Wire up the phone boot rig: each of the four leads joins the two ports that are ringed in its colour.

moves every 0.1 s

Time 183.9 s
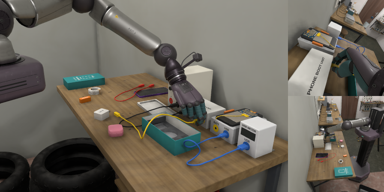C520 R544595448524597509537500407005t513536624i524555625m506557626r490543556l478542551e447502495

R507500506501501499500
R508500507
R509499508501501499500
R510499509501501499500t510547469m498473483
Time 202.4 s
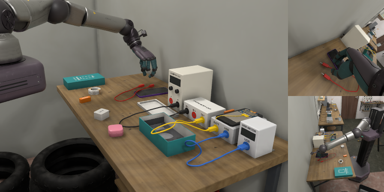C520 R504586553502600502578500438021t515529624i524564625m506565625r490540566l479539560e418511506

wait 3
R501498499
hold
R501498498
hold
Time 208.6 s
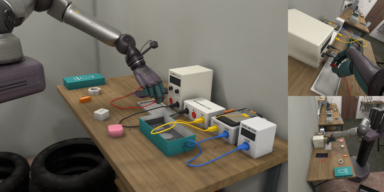C520 R514591484524596513550500413007t515536624i524557625m505557626r490543556l478542551e407501506

R514509506493497511500
R512506506495498508500
R510503504498499504500
R508501503
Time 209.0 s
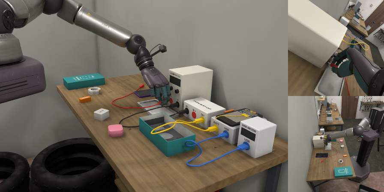C520 R518594487513599507552499415007t515536624i524557625m505557626r490543556l478542551e415503506

R507500502
R506500502
R505499501
R504499501
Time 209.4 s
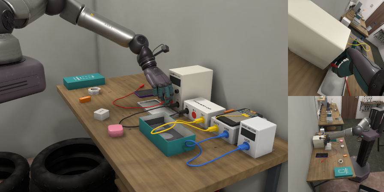C520 R520594488513599507552499415007t514536624i524557625m505557626r490543556l478542551e417504506

hold
hold
R502500500
hold
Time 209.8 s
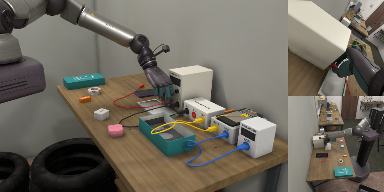C520 R520594488513599507552499415007t514536624i523557625m505557626r490543556l478542551e417504506

hold
R500499500503500494500t504534483i497483492m500482489
R499499499506500489500t507546471i495475487m499475484
R498499498508500485500t508547470
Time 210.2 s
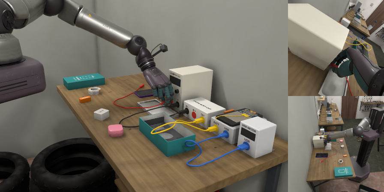C520 R520594488520597511552499415005t514536624i524557625m506556625r490543556l478542551e415505506

R499499498508499485500t508547469i495475487m499475484
R501498500505499489500
R504497502
R506497503
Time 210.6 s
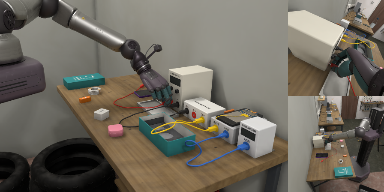C520 R521594488530594516552497415005t513537624i523557625m506557625r490543556l478542551e410506507

R508496504
R509496505
R509497505501500499500
R510497506
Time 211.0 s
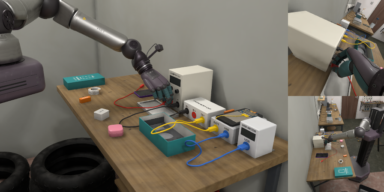C520 R521594488530594515552497414005t511537623i522557625m506557625r490543556l478542551e411507507

R511496508
R512496508
R513497509
hold
